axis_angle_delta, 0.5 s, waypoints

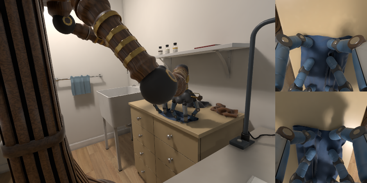R 629 -226 167, 12 0 -99, -70 71 -8, 51, tips 0 -32 178, 37 2 177, 0 38 178, -32 0 178. L 630 -51 168, 11 -1 -99, 71 70 8, 51, tips 0 32 178, 38 -1 178, 0 -39 178, -32 0 178. Base. Camera 0 -781 494, 48 86 -18, 86 -50 -7

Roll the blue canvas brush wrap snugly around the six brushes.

right position: 0.1 -0.2 -0.2; rotation: -0.57 -0.82 0.05 0.1; gripper: 3.4; thumb: 0.0 0.6 -0.1; index: -0.8 -0.2 -0.1; middle: -0.1 -0.9 -0.1; ring: 0.9 0.0 -0.2
left position: 0.2 0.1 -0.2; rotation: 0.95 0.30 -0.02 0.3; gripper: 3.3; thumb: 0.0 -0.7 -0.3; index: -0.9 0.1 -0.2; middle: 0.0 1.1 -0.2; ring: 0.8 0.0 -0.3
base: 0.0 0.0 0.0
